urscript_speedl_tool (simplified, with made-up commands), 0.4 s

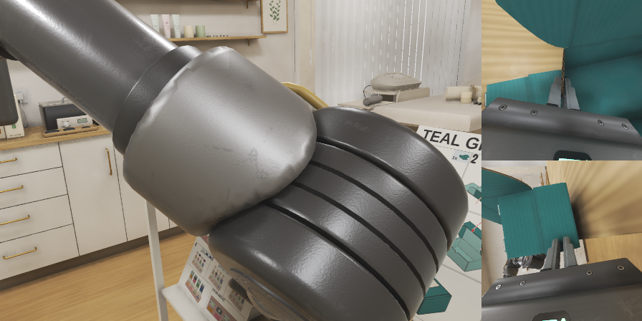R 14 314 636, -8 23 97, 17 96 -22, 8. L -63 350 882, 71 68 17, 24 -1 -97, 6. Base. Camera 1271, -1 28 96, 100 5 0

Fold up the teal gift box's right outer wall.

right: speedl(in_tool([0.004, -0.029, 0.006, -0.09, -0.06, -0.04]), a=5)
right: rq_move(178)
left: speedl(in_tool([0.000, 0.001, 0.000, 0.00, 0.00, 0.00]), a=5)
left: rq_move(255)
set_base([0.000, 0.000, 0.000])
